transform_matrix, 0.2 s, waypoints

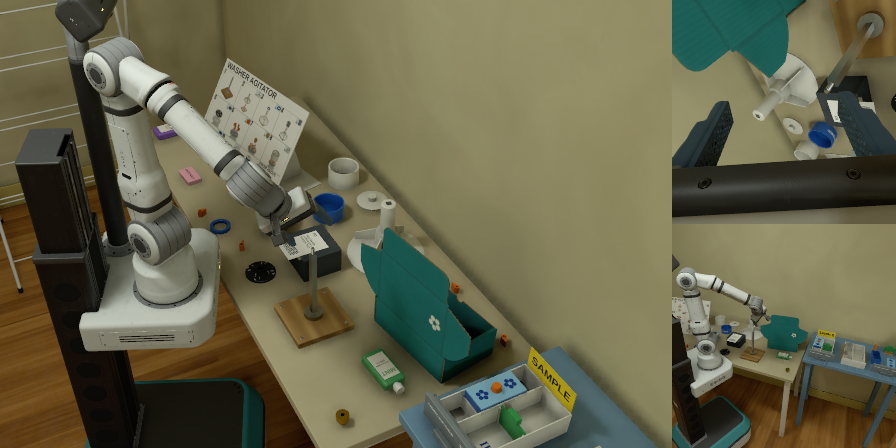R 396 -111 352, 50 35 -79, -84 -3 -54, 83. Base. Camera 369 -1411 1409, 5 78 -62, 100 -6 1
matrix: 0.216 -0.839 0.500 0.396 -0.938 -0.035 0.346 -0.111 -0.273 -0.544 -0.794 0.352; gripper: 0.083
base: 0.000 0.000 0.000

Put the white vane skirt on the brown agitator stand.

matrix: 0.433 -0.777 0.457 0.415 -0.894 -0.303 0.331 -0.079 -0.119 -0.551 -0.826 0.342; gripper: 0.079
